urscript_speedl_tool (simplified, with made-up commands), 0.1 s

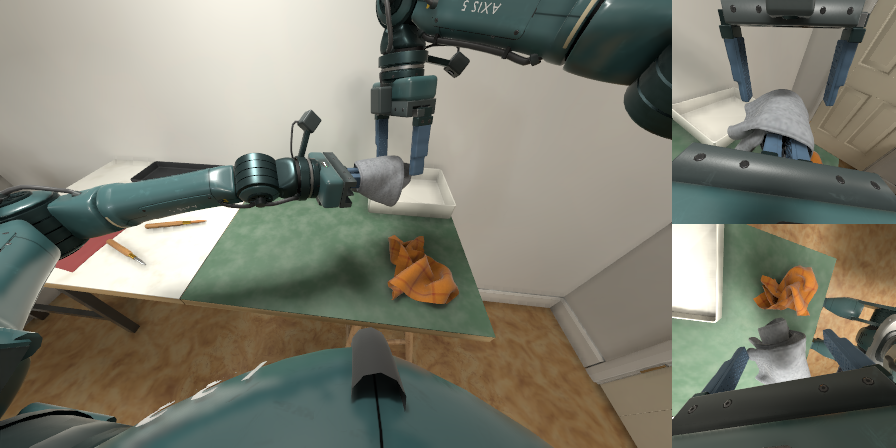R 109 196 368, 8 97 -24, 30 -25 -92, 104. L 78 223 352, 93 18 32, 33 -5 -94, 7. Base. Camera 1175, 0 70 72, 100 0 0

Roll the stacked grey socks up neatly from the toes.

right: speedl(in_tool([0.003, -0.001, 0.117, -0.23, -0.02, -0.01]), a=5)
right: rq_move(13)
left: speedl(in_tool([0.000, 0.000, 0.000, 0.00, 0.00, 0.00]), a=5)
left: rq_move(253)
set_base([0.000, 0.000, 0.00])
